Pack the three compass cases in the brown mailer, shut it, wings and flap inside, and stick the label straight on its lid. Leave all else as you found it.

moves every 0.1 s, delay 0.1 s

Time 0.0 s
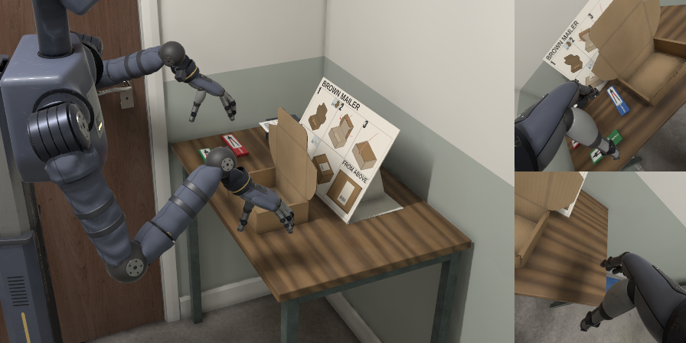C529 R502750629500600500599500510097t515488623i521606624m504606625r487607622l472604602e424738579 L465726738500600500401500490096t515512623i521394624m504394625r487393622l472396602e370705761

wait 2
Li501500500r500511501l500502501
Li502500500m501500500r500542494l502524507
Li502500500m502500500r502563467l506554496
Lr503548448l507560467
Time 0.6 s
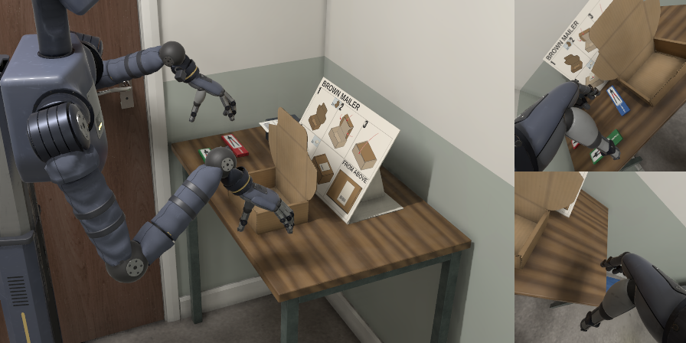C529 R502750629500600500599500510097t515488623i521606624m504606625r487607622l472604602e425738579 L465726738500600500401500490096t515512623i523395624m505394625r488440612l475426609e370705761

Ll505536455
Ll501509467
Ll500499486
Lr500500498l500499496
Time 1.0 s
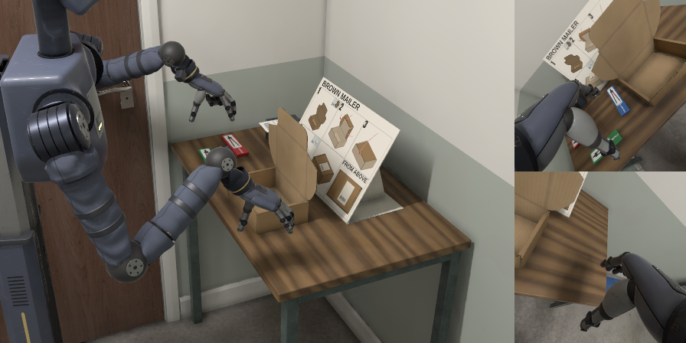C529 R502750629500600500599500510097t515488623i521606624m504606625r487607622l472604602e424738579 L465726738500600500401500490096t515512623i523394624m506394625r490460570l479462564e370705761

Lr500500496l500499497
Ri501500500r500489501l500498501 Lr500499497
Ri502500500m501500500r500458494l502476507 Lr500500498
Rm502500500r502437467l506446496
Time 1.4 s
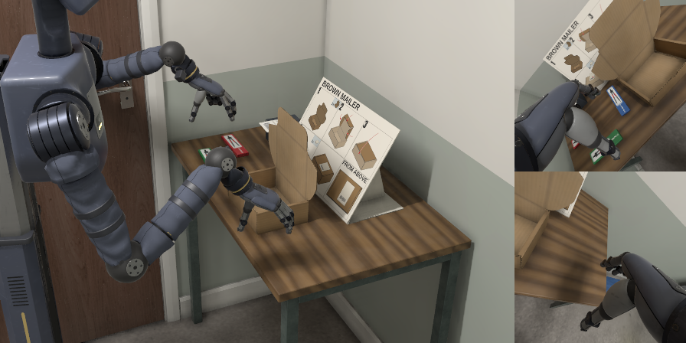C529 R502750629500600500599500510097t515488623i522605624m504606625r487598623l472602604e424738579 L465726738500600500401500490096t515512623i523394624m506394625r490460567l478461560e370705761

Rm502500500r503452448l507440467
Ri501500500l504464455
Rl501491467
Rl500501488
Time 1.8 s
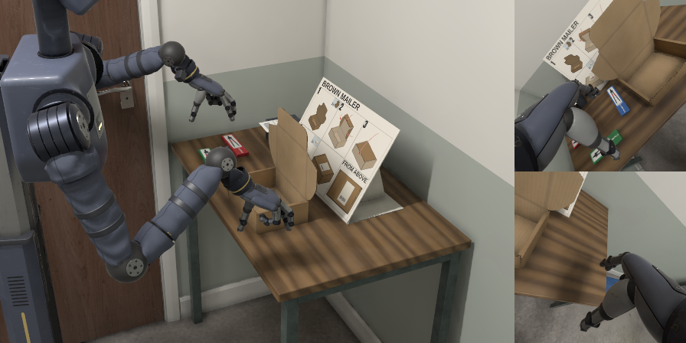C529 R502750629500600500599500510097t515488623i523605624m506606625r490540572l478537569e424738579 L465726738500600500401500490096t515512623i523394624m506394625r490460567l478461560e370705761

Rr500501495l501501495
Rl501501496 B501500494
Rr500500498 B502500480
R500500499r500500499l500500499 L501500499 B504500463
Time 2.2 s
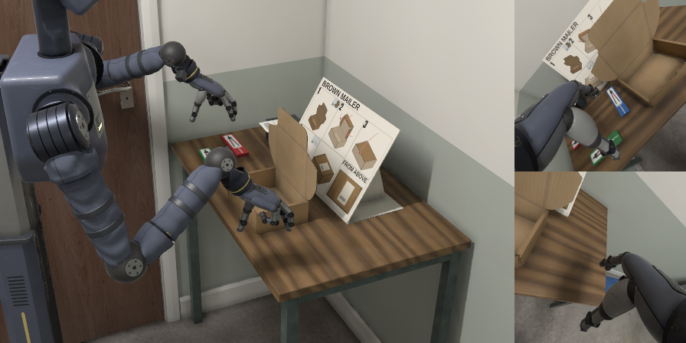C529 R502750628500600500600500509097t515488623i524605624m506606625r490541566l479539560e424738578 L467726737500600500400500491096t515512623i523394624m506394625r490460567l478461560e371705761

R501501498 B506500448
L502500498 B508500440
B508500439
R500500499 B507500445
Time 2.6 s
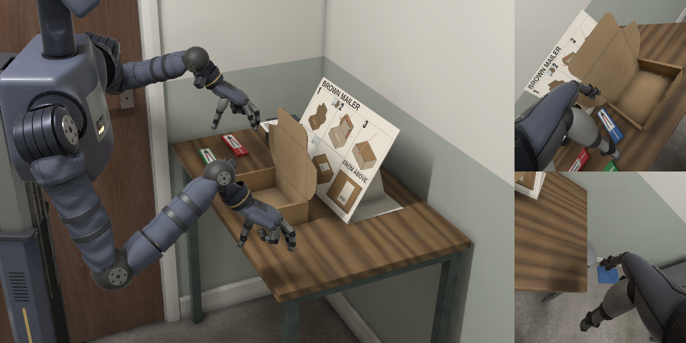C529 R502750607500600500600500493097t515488623i524605624m506606625r490540566l479539559e418739572 L485726720500600500400500507096t515512623i523394624m506394625r490460567l478461560e392705761

R499499500 B505500457
B503500474
R499499502
L498500502
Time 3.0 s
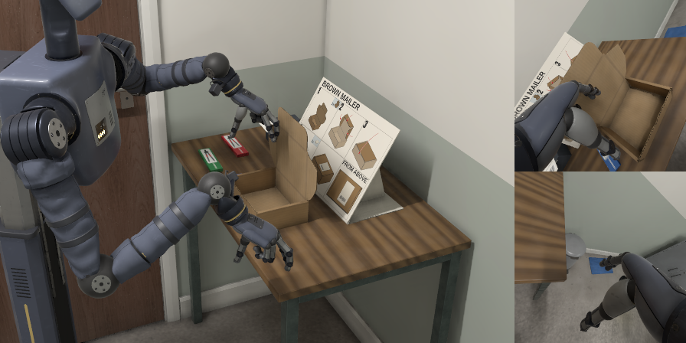C529 R500750593500600500598500482097t515488623i524605624m506606625r490540566l479539559e411739566 L496726707500600500402500518096t515512623i523394624m506394625r490460567l478461560e411705757

hold
hold
hold
hold
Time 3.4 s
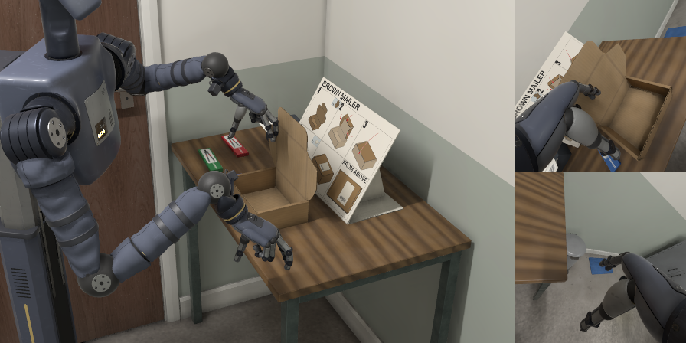C529 R500750594500600500598500482097t515488623i524605624m506606625r490540566l479539559e411739566 L495726708500600500402500518096t515512623i523394624m506394625r490460567l478461560e410705757

Le500512492
Le502527481
Le503533474
L500500500e505532471
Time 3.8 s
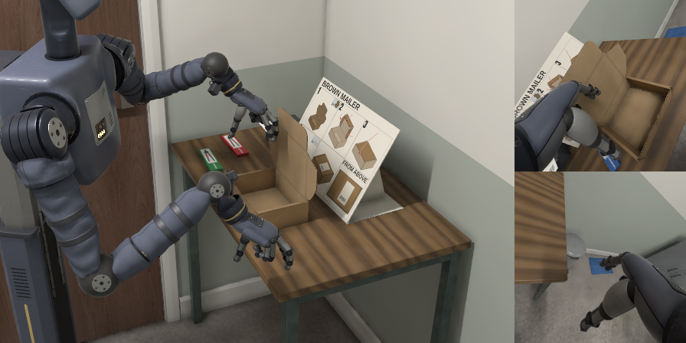C529 R500750594500600500598500482097t515488623i524605624m506606625r490540566l479539559e412739566 L495726708500600500402500518096t515512623i523394624m506394625r490460567l478461560e410711753

Le506530470
Le508528468
Le509526467
Le509522469
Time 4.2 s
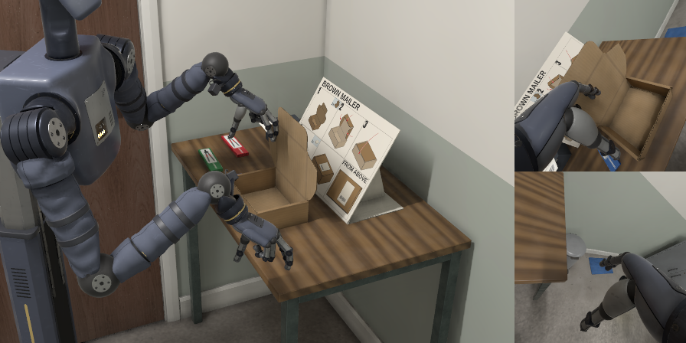C529 R500750594500600500598500482097t515488623i524605624m506606625r490540566l479539559e411738567 L495726708500600500402500518096t515512623i523394624m506394625r490460567l478461560e412724740

hold
hold
L499500500
hold
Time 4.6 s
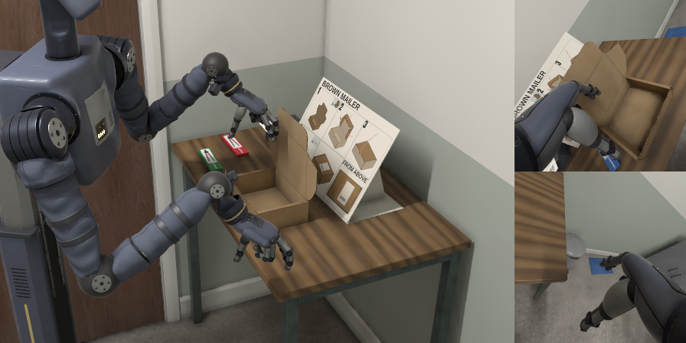C529 R500750594500600500598500482097t515488623i524605624m506606625r490540566l479539559e411738566 L495726708500600500402500518096t515512623i523394624m506394625r490460567l478461560e415730732

hold
L498504506500504500500
L496509514500509500500
L494513520500513500500e481498505
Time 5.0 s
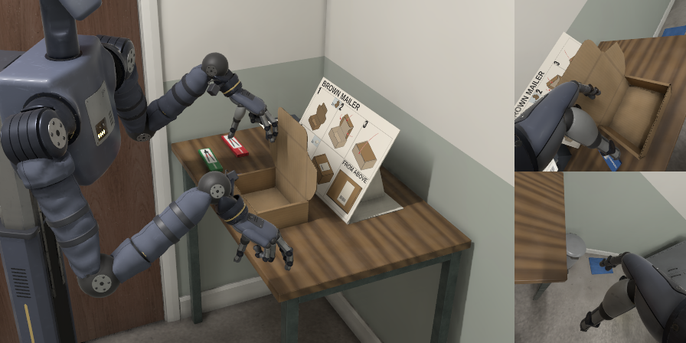C529 R500750594500600500598500482097t515488623i524605624m506606625r490540566l479539559e411738566 L494728711500600500403500525096t515512623i523394624m506394625r490460567l478461560e411729733

L492516524500516500500e480497505
L491518526500517500500e481495507
L491517526500518500500e484494509
L492517525500518500500
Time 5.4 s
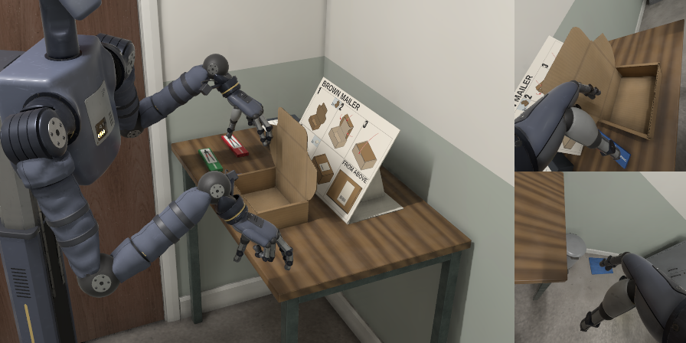C529 R500750594500600500598500482097t515488623i524605624m506606625r490540566l479539559e411739566 L491736722500600500413500549096t515512623i523394624m506394625r490460567l478461560e403727736

L492517526500517500500
L492517526500517500500
L492517525500518500500
L492517525500518500500
